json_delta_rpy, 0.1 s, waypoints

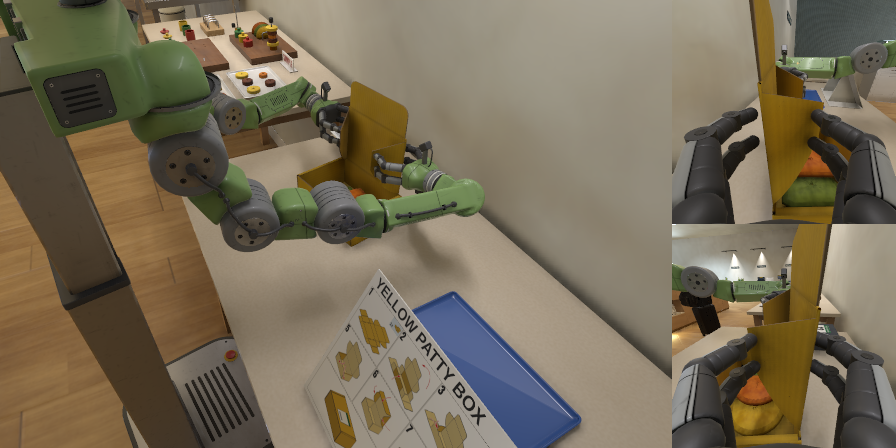R 608 -89 998, -1 99 -10, 100 1 0, 58, tips 18 -37 146, 18 37 147, -18 36 146, -18 -37 147. L 608 89 997, 0 -100 -10, -100 0 0, 59, tips 18 37 147, 18 -37 147, -18 -37 147, -18 37 147. Base. Camera -75 -823 1618, 44 63 -65, 82 -57 0

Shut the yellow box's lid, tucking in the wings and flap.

{"right": {"position": {"x": -1.3, "y": 0.9, "z": 0.0}, "rotation": {"roll": 0.0, "pitch": -2.9, "yaw": 0.0}, "grip": 0.43, "thumb": {"thumb_x": 0.0, "thumb_y": 2.0, "thumb_z": 0.0}, "index": {"index_x": 0.0, "index_y": -3.0, "index_z": 0.0}, "middle": {"middle_x": 0.0, "middle_y": -3.0, "middle_z": 0.0}, "ring": {"ring_x": 0.0, "ring_y": 4.2, "ring_z": -1.0}}, "left": {"position": {"x": -1.5, "y": 0.0, "z": -0.9}, "rotation": {"roll": 0.5, "pitch": -2.9, "yaw": 0.0}, "grip": 0.43, "thumb": {"thumb_x": 0.0, "thumb_y": -2.0, "thumb_z": 0.0}, "index": {"index_x": 0.0, "index_y": 3.0, "index_z": 0.0}, "middle": {"middle_x": 0.0, "middle_y": 3.0, "middle_z": 0.0}, "ring": {"ring_x": 0.0, "ring_y": -3.0, "ring_z": 0.0}}, "base": {"forward": 0.0, "left": -0.2, "turn_left": 0.0}}
